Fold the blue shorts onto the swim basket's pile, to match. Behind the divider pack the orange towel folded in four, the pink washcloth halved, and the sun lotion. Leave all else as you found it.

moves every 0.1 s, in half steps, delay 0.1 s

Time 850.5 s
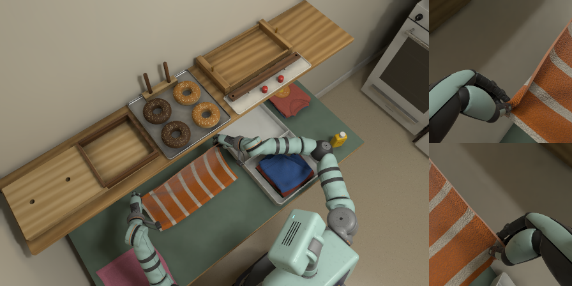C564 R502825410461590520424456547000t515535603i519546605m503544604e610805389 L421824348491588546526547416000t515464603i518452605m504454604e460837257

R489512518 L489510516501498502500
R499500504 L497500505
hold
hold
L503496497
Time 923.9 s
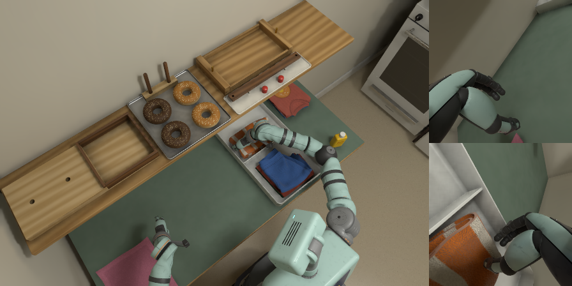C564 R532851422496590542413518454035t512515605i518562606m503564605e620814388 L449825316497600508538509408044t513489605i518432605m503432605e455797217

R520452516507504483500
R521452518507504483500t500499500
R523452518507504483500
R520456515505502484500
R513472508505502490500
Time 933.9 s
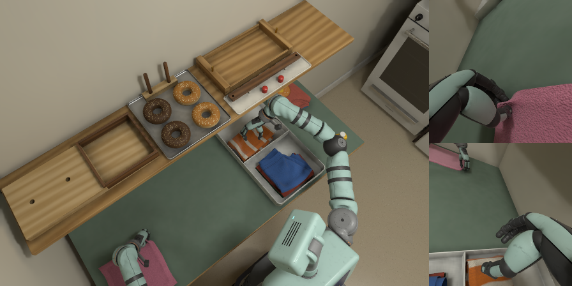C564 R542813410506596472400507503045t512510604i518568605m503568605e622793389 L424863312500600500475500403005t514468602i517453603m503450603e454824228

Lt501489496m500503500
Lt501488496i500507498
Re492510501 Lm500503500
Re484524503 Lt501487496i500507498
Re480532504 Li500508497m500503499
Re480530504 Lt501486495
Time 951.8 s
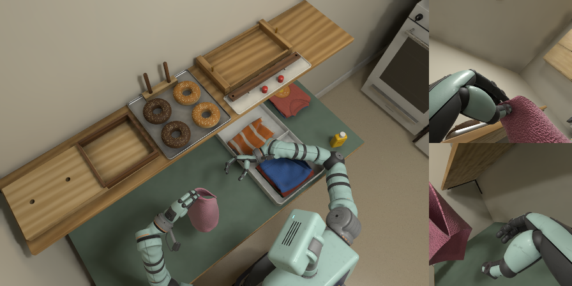C564 R520811367452531418412491547045t512510604i518568605m503568605e631824385 L484755327571531564481595475000t514466603i517453605m504453605e456826259

hold
hold
hold
hold
hold
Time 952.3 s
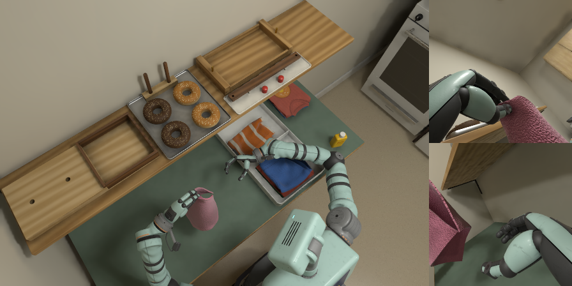C564 R520811367452531418412491547045t512510604i518568605m503568605e631824385 L484755327571531564481595475000t514466603i517453605m504453605e456826259

hold
hold
hold
hold
hold
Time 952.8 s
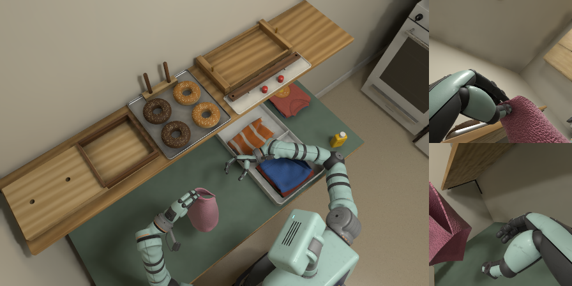C564 R520811367452531418412491547045t512510604i518568605m503568605e631824385 L484755327571531564481595475000t514466603i517453605m504453605e456826259

hold
hold
hold
hold
hold
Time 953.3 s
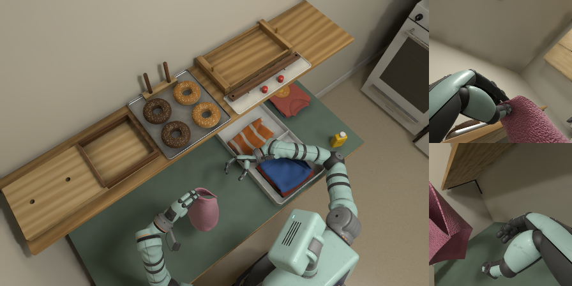C564 R520811367452531418412491547045t512510604i518568605m503568605e631824385 L484755327571531564481595475000t514466603i517453605m504453605e456826259

hold
hold
hold
hold
hold
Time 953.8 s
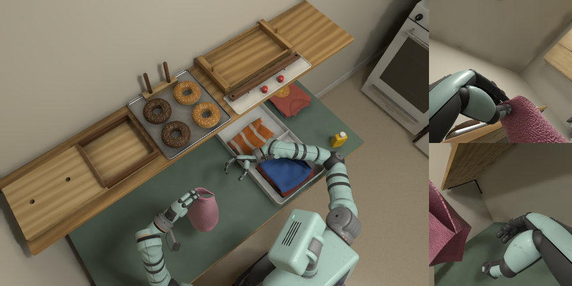C564 R520811367452531418412491547045t512510604i518568605m503568605e631824385 L484755327571531564481595475000t514466603i517453605m504453605e456826259

hold
hold
hold
hold
hold
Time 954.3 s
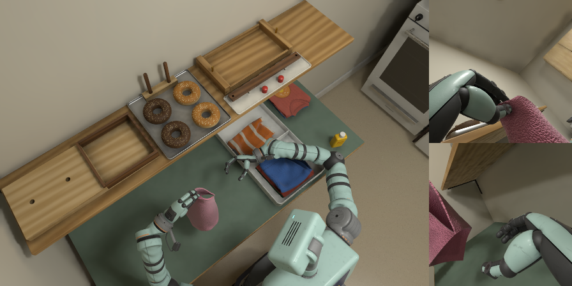C564 R520811367452531418412491547045t512510604i518568605m503568605e631824385 L484755327571531564481595475000t514466603i517453605m504453605e456826259

hold
hold
hold
hold
hold
R489478487497496499500t501502500i500498500m500498500
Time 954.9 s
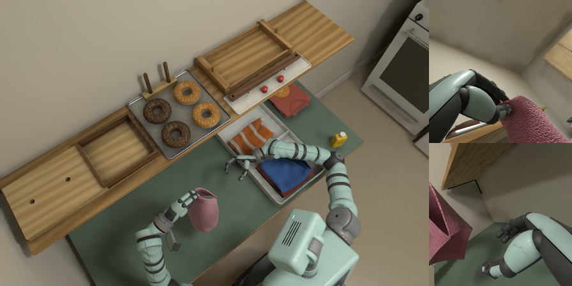C564 R520811367452531418412491547045t512510604i518568605m503568605e631824385 L484755327571531564481595475000t514466603i517453605m504453605e456826259

R477460474495490497500t501505500i500497500m500499500
R472454471495488497500t500503500i500498500m500498500
R472452471495490497500t500502500m500499500
R473452471496490499500t500508499i500495500m500496500
R475454470496488499500t500504500m500496500
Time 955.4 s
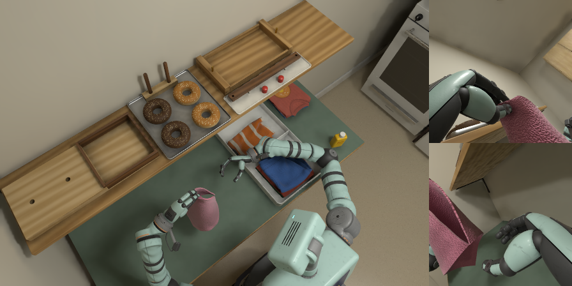C564 R513800360461528412408495539040t513514604i518566605m503566605e619818388 L484755327571531564481595475000t514466603i517453605m504453605e456826259

R475454470495488497500t500504500m500495500
R475456470496490499500t500499500i500499500m501500500
R479468469497492499500t500505500i500497500m500498500
R486482465497494499500t500501500i500498500m500498500
R487490462497494499500t500504500i500497500m500498500
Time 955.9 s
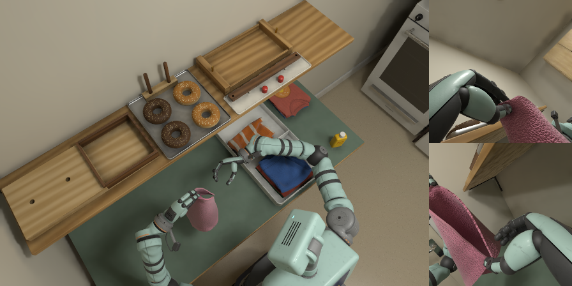C564 R507791352470526408405498530029t513519604i518560605m504562605e608813388 L484755327571531564481595475000t514466603i517453605m504453605e456826259

R488490464497494499500t501511498i500492499m500495499
R488490464497494497500t500499500i500501500m500499500
R488490464i500502500
R491494467500498500500
R495496472
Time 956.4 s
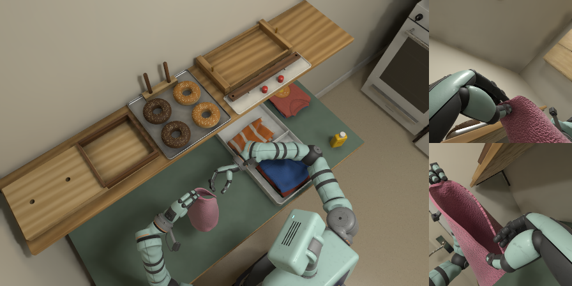C564 R503789342475524406403500526025t513521604i518559605m504559605e602811387 L484755327571531564481595475000t514466603i517453605m504453605e456825259

R496498476
R496498476
R496498476
R496498476
R499498484
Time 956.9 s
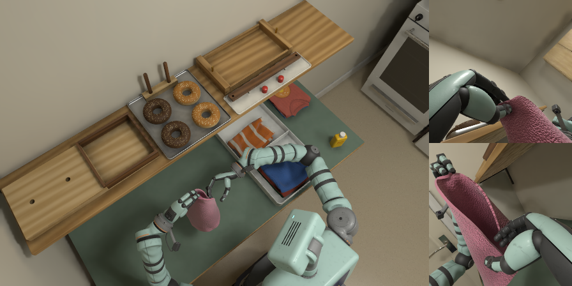C564 R501789335476524406403500525027t513519604i518559605m504560605e600810386 L484755327571531564481595475000t514466603i517453605m504453605e456826259

R503498495
hold
hold
hold
hold
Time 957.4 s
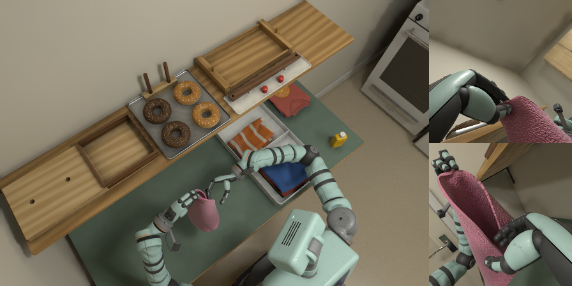C564 R501789334476524406403500525027t513519604i518559605m504560605e600810386 L484755327571531564481595475000t514466603i517453605m504453605e456826259

hold
hold
hold
hold
hold
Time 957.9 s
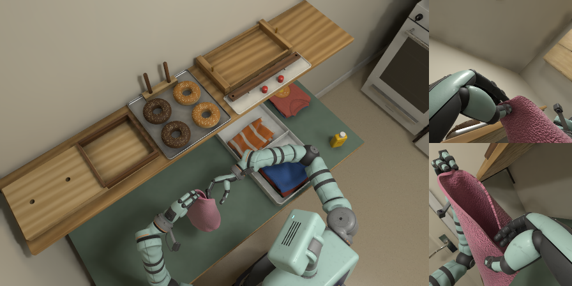C564 R501789334476524406403500525027t513519604i518559605m504560605e600810386 L484755327571531564481595475000t514466603i517453605m504453605e456826259

hold
hold
hold
hold
hold
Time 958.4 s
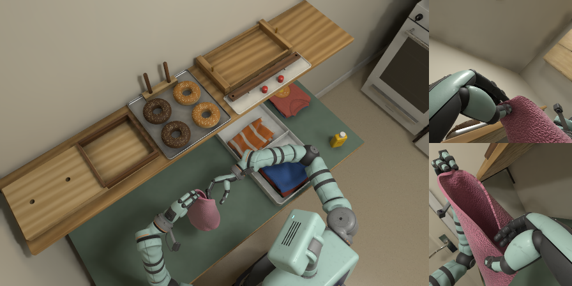C564 R501789334476524406403500525027t513519604i518559605m504560605e600810386 L484755327571531564481595475000t514466603i517453605m504453605e456826259

hold
hold
hold
hold
hold
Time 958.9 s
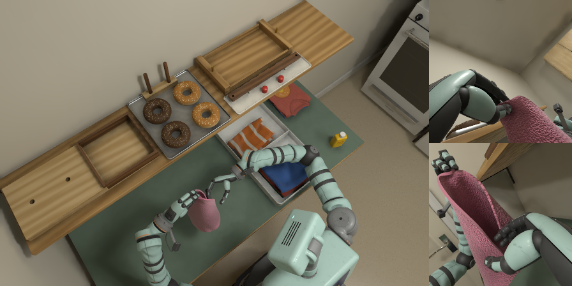C564 R501789334476524406403500525027t513519604i518559605m504560605e600810386 L484755327571531564481595475000t514466603i517453605m504453605e456826259

hold
hold
hold
hold
hold
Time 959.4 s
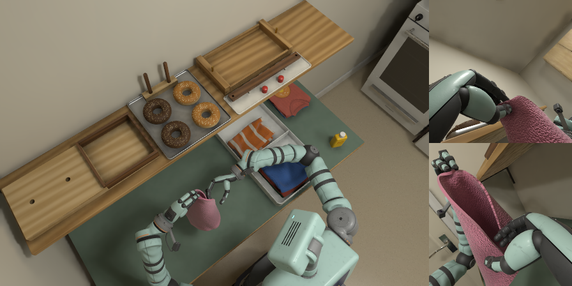C564 R501789334476524406403500525027t513519604i518559605m504560605e600810386 L484755327571531564481595475000t514466603i517453605m504453605e456826259

hold
hold
hold
hold
hold
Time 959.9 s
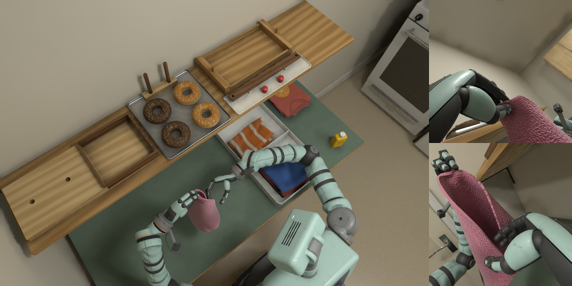C564 R501789334476524406403500525027t513519604i518559605m504560605e600810386 L484755327571531564481595475000t514466603i517453605m504453605e456826259

hold
R502498493
R503498489t500505500i500498500m500499500
R503500484t500502500i500499500m500498500
R501500485t500502500m500499500
R503500489t500507498i500495499m500497499
R504502494t500503500i500496500m500496500
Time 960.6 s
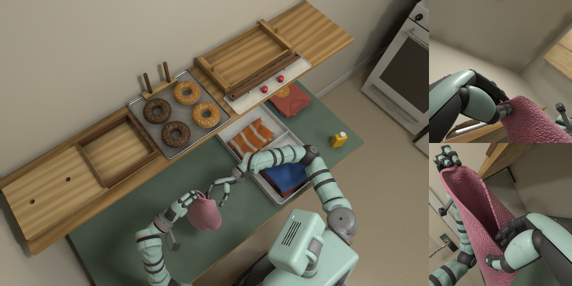C564 R501790331476524406403500525023t513522604i518558605m504558605e599809386 L484755327571531564481595475000t514466603i517453605m504453605e456826259

R505502496
R505502496i500501500m500501500
R504504494t501506498i500496499m500499499
R504504494t500501500i500497500m500497500
Rt500504499i500497500m500498500
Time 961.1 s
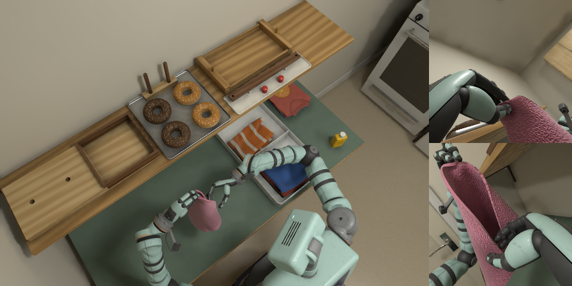C564 R501791330476524406403500525017t513526604i518555605m504556604e600810386 L484755327571531564481595475000t514466603i517453605m504453605e456826259

Rt501509498i500495499m500497500
Rt500498501i500500501m500499501
Rt500499500i500499500m500499500
Rt500505499i500495499m500497499
Rt499497501i500501500m500499500
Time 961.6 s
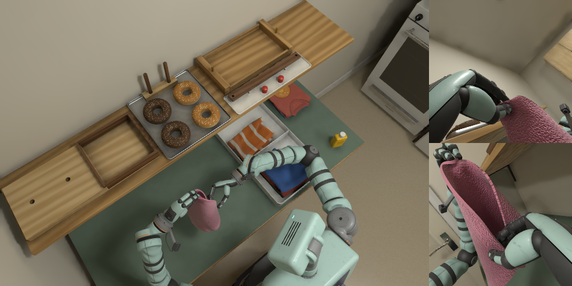C564 R502792330476524406403500525010t513529603i518551605m504552605e600810386 L484755327571531564481595475000t514466603i517453605m504453605e456826259

Rm500500501
Rt499494502
hold
hold
hold
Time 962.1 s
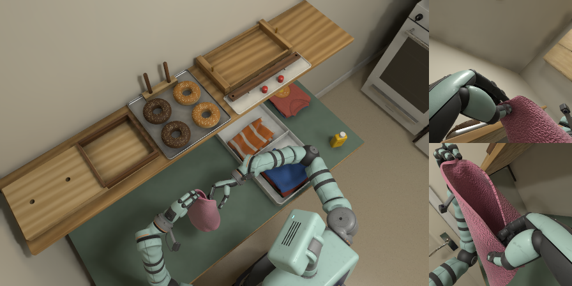C564 R502792330476524406403500525013t512526605i518552605m504552606e600810386 L484755327571531564481595475000t514466603i517453605m504453605e456826259

hold
hold
hold
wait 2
R502506499
R503516501
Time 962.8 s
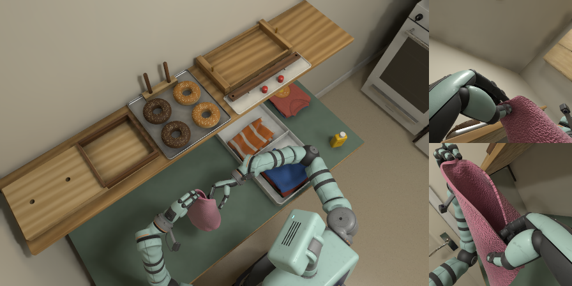C564 R502792330476524406403500525013t512526605i518552605m504552606e600811386 L484755327571531564481595475000t514466603i517453605m504453605e456825259

R503518503
R503518503
R503518503
R503518503
R503518503
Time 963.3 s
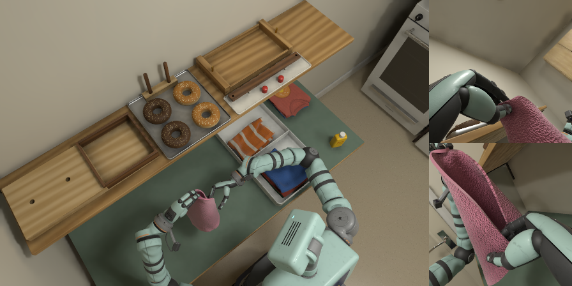C564 R502798331476524406403500525013t512526605i518552605m504552606e601815386 L484755327571531564481595475000t514466603i517453605m504453605e456825259

R503516503
R503508501
hold
R504498499
hold
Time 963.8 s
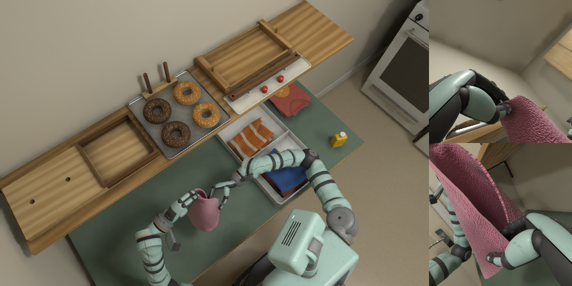C564 R501801332476524406403500525013t512526605i518552605m504552606e602817386 L484755327571531564481595475000t514466603i517453605m504453605e456825259

hold
hold
hold
hold
hold
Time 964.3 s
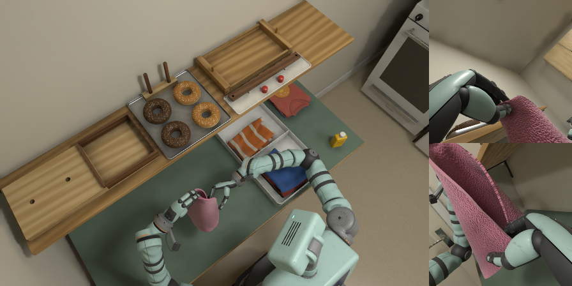C564 R502801332476524406403500525013t512526605i518552605m504552606e602817386 L484755327571531564481595475000t514466603i517453605m504453605e456826259

hold
hold
hold
hold
hold
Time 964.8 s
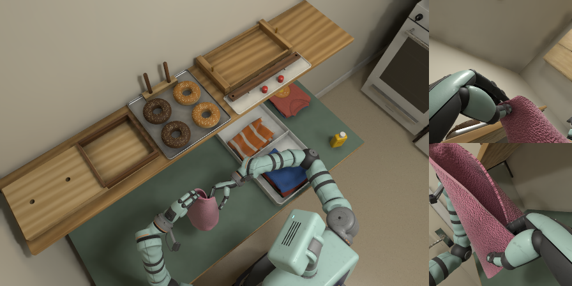C564 R502801332476524406403500525013t512526605i518552605m504552606e602817386 L484755327571531564481595475000t514466603i517453605m504453605e456826259

R501498504
R499500511
R501500515
R502500514
R500500513500498500500
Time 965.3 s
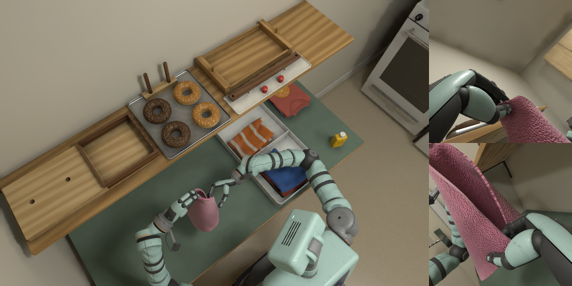C564 R501802335476524406403500525013t512526605i518552605m504552606e602819385 L484755327571531564481595475000t514466603i517453605m504453605e456826259

R500500513
hold
hold
hold
hold
hold
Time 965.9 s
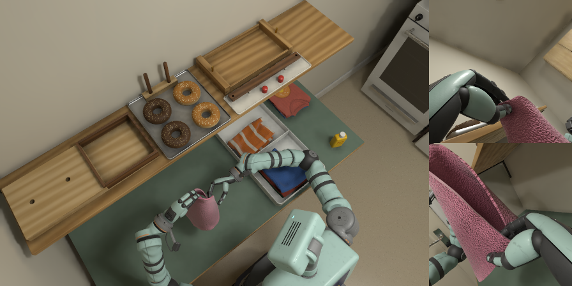C564 R501802337477524406403500524013t512526605i518552605m504552606e602819385 L484755327571531564481595475000t514466603i517453605m504453605e456825259

R501494504501502502500t500502500i500499501m500499500
R500492506t500504500m500496500
R501494504t500507500i500495500m500494500
Ri500493500m500494500
Rt500506500i500493500m500494500
Rt500506500i500493500m500494500
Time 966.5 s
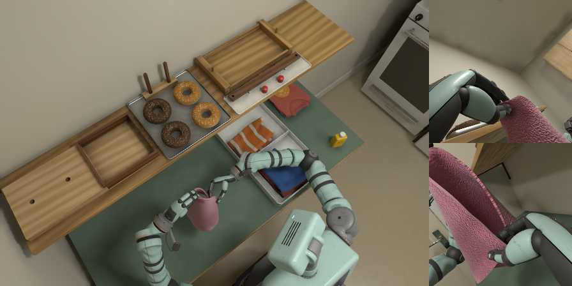C564 R500802338476524406403500525002t512532605i518547606m504546606e602819385 L484755327571531564481595475000t514466603i517453605m504453605e456826259

Rt500507499i500492498m500494499
Rt500509499m500493499
Rt501512496i499491497m500495497
Rt502520493i498487495m501493496
Rt503528489i497482492m501490494
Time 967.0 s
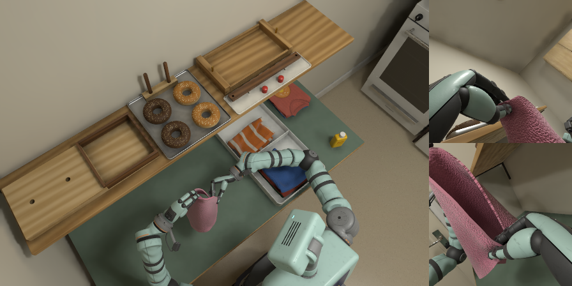C564 R500802338476524406403500525000t512532606i519544606m503542607e602819385 L484755327571531564481595475000t514466603i517453605m504453605e456826259

Rm501490495
hold
hold
hold
hold
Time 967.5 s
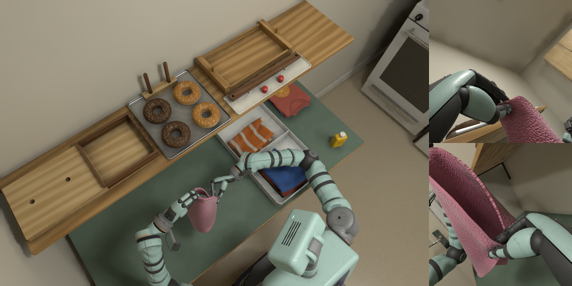C564 R500802338476524406403500525000t512533606i519543606m505542607e602819385 L484755327571531564481595475000t514466603i517453605m504453605e456826259

hold
hold
hold
hold
hold
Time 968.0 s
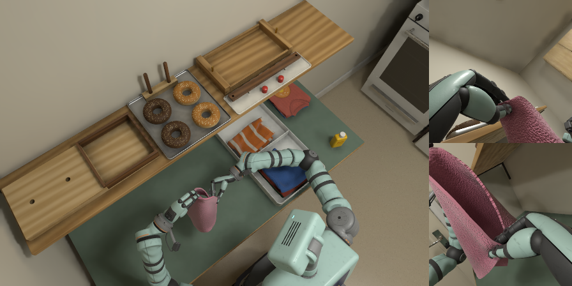C564 R500802338476524406403500525000t512533606i519543606m505542607e602819385 L484755327571531564481595475000t514466603i517453605m504453605e456826259

hold
hold
hold
hold
hold
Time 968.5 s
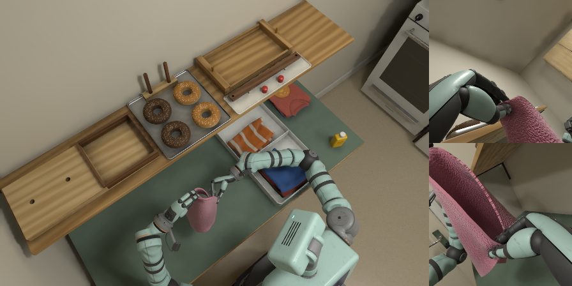C564 R500802338476524406403500525000t512533606i519543606m505542607e602819385 L484755327571531564481595475000t514466603i517453605m504453605e456826259

hold
hold
hold
hold
hold
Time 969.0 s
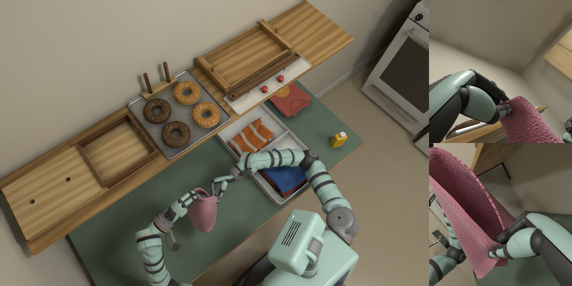C564 R500802338476524406403500525000t512533606i519543606m505542607e602819385 L484755327571531564481595475000t514466603i517453605m504453605e456826259

hold
hold
hold
hold
hold
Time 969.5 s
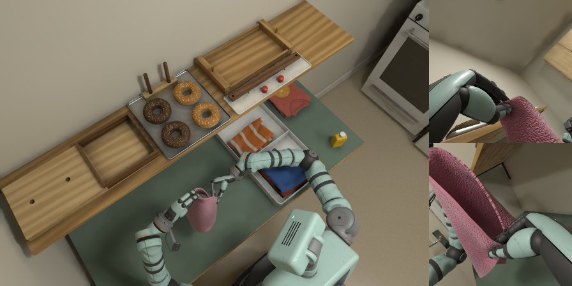C564 R500802338476524406403500525000t512533606i519543606m505542607e602819385 L484755327571531564481595475000t514466603i517453605m504453605e456826259

hold
hold
hold
hold
hold
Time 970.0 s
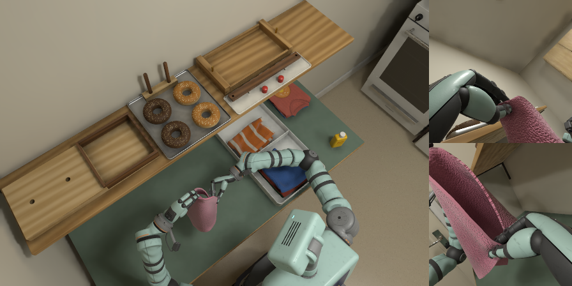C564 R500802338476524406403500525000t512533606i519543606m505542607e602819385 L484755327571531564481595475000t514466603i517453605m504453605e456826259

hold
hold
hold
hold
hold
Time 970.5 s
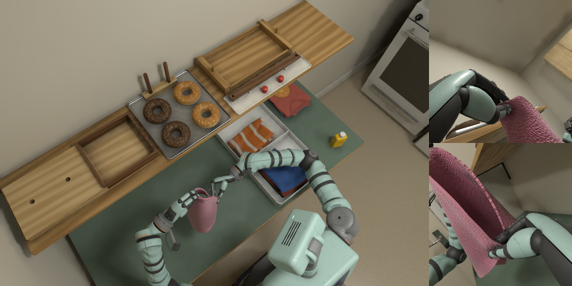C564 R500802338476524406403500525000t512533606i519543606m505542607e602819385 L484755327571531564481595475000t514466603i517453605m504453605e456826259

hold
hold
hold
hold
hold
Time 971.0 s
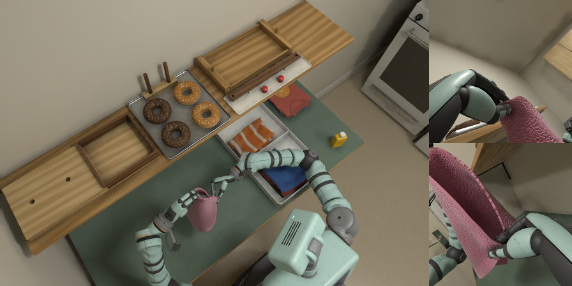C564 R500802338476524406403500525000t512533606i519543606m505542607e602819385 L484755327571531564481595475000t514466603i517453605m504453605e456826259

hold
hold
hold
hold
R516494510511506501500 L503500501496494501500
R528492520519510500500 L503504501491486503500
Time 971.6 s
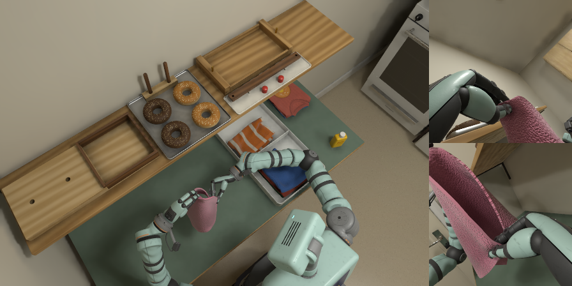C564 R501802339474527407404498527000t512533606i519543606m505542607e603818386 L484755327569532565482595473000t514466603i517453605m504453605e456825258

R531490523523510501500 L504504501487484504500
R531488523525508500500 L504506501487484504500
R531488523525508500500 L503508503489482504500
R529490524523510501500 L504510505489482506500
R528490522523510501500 L503510503487484506500
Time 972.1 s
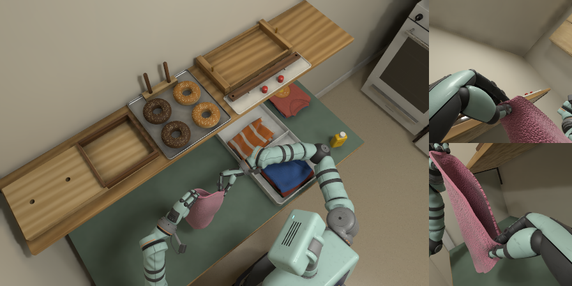C564 R509800346465547419407491535000t512533606i519543606m505543607e614809389 L484759328557542571484590459001t513466603i517453605m504453605e453821248

R530488522525510500500 L503508503487484504500
R530486522525510500500 L504510505489484504500
R528484520523510501500 L506512504489484504500
R526484521523510501500 L506514504487484504500
R525486519523508499500 L506512504487482506500
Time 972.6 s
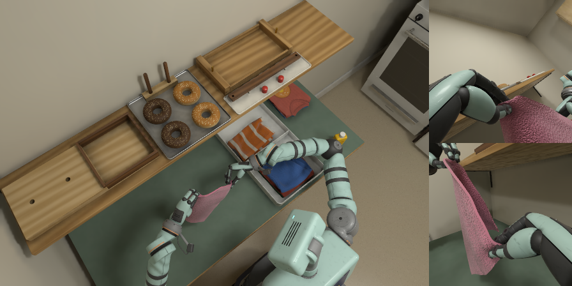C564 R516798353457563435411481540000t512533606i519543606m505543607e623800389 L484763330544553572488584446001t513466603i518453605m504453605e451814239

R525484519523508501500 L506514506489482506500
R525482519525510500500 L508514506489484504500
R525482517525510500500 L508514506487484504500
R525484517523510501500 L507516508487484504500
R523484518523510501500 L509516508489484504500
